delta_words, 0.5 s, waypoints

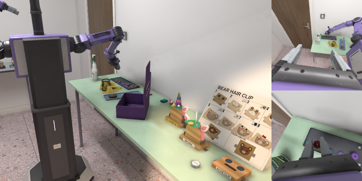R -171 510 2048, 28 79 55, 88 1 -47, 24. L -886 10 1735, 69 47 55, 55 15 -82, 94. Base. Camera 647, 0 34 94, 100 0 0

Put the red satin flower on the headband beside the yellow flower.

R right 66 up 202 near 64 cw 27 close 1 L right 0 B500500500
